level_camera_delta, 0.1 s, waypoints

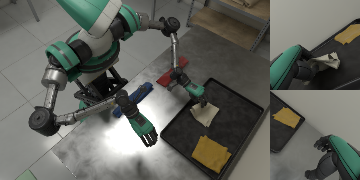R 49 867 366, 6 100 -6, 73 -9 -68, 73, tips 15 3 124, 21 90 125, 4 91 125, -12 91 122, -27 89 109. L 362 994 590, 41 83 -37, -64 55 54, 0, tips 16 -46 121, 20 -60 125, 4 -59 125, -13 -54 122, -28 -56 109. Base. Camera 1042, 0 82 57, 100 0 0

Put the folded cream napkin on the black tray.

R500500500500500500499t500500500i500500500m500499500r500500500l499504499 L495513504505501505500t502482491i501514495m500506497r500500500l500500500 B500501500
